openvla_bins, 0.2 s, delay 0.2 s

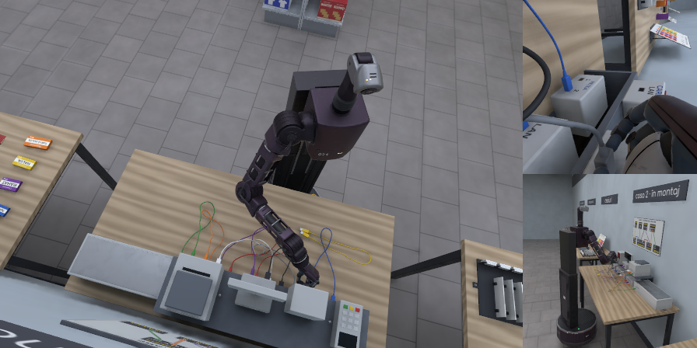R 171 430 1187, -21 91 36, 97 23 -2, 10, tips 16 23 91, 16 53 93, 5 38 53, -9 36 46, -19 36 42. Base. Camera 2210, 6 -43 -90

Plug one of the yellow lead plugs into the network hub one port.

133 105 120 128 128 128 31 129 129 128 128 129 127 128 128 132 128 128 130 128 127 130 128 128 128
